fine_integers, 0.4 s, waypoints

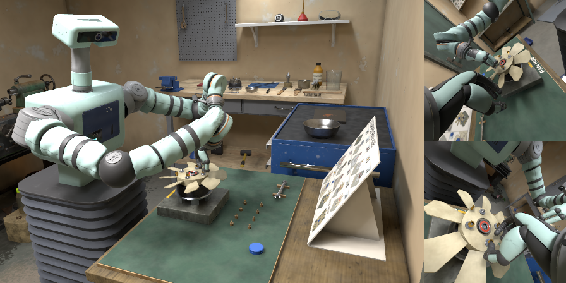R 464 5 145, 1 0 -100, -70 71 0, 10, tips 14 23 91, 14 55 92, 5 36 62. L 432 171 194, 0 0 -100, -34 94 0, 16, tips 13 -25 105, 20 -54 105, 6 -54 105. Base. Camera 885 -912 583, -37 87 -32, 93 37 -4
46430,509,14461,-11896,29010,0,1044,1448,2266,9055,1450,5504,9207,544,3637,6172,43203,17105,19352,5430,-30934,24,1601,1255,-2518,10481,2004,-5367,10517,576,-5393,10490,0,0,0

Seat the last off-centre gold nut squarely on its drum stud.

45507,58,17113,-9104,30018,-55,1068,1457,2296,9049,1450,5509,9202,544,3664,6226,43200,17101,19359,5430,-30935,20,1623,1232,-2448,10391,2006,-5363,10514,550,-5443,10564,-2,-1,2
